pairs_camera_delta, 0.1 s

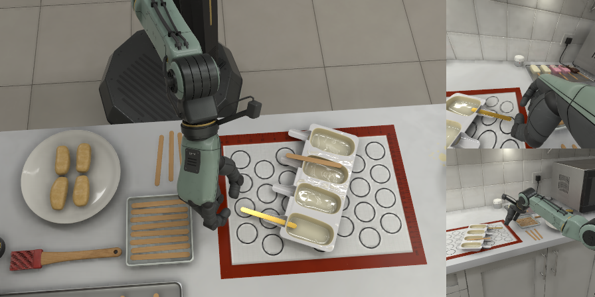R 15 109 843, 42 52 74, -41 84 -36, 9, tips 22 36 129, 24 75 130, 8 52 89, -13 48 79. Camera 865, 0 -38 -93

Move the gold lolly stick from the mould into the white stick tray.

position x=+19 y=+9 z=+11 rotation rx=+0.0 ry=+0.0 rz=+0.0 grip=+1 thumb thumb_x=+0 thumb_y=+0 thumb_z=+0 index index_x=+0 index_y=+1 index_z=+0 middle middle_x=+0 middle_y=+0 middle_z=+1 ring ring_x=+0 ring_y=+0 ring_z=+1
